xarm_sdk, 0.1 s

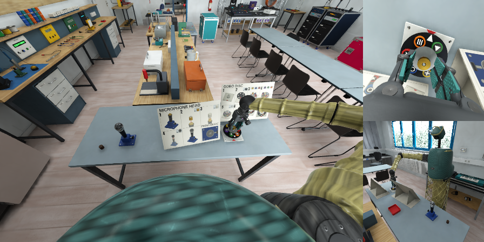R 590 -489 944, 0 0 -100, 11 99 0, 47. Base. Head -10 50. Camera 126 -14 1650, 63 -11 -77, -17 -98 0
arm.set_servo_cartesian([590.3, -488.7, 944.4, 179.9, 0.1, 173.8])
arm.set_gripper_position(360)
base.move(0.0, 0.0, 0.0)
head.move(-10.1, 50.0)

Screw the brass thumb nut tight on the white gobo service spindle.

arm.set_servo_cartesian([590.7, -488.5, 943.8, 179.8, 0.1, 173.3])
arm.set_gripper_position(57)
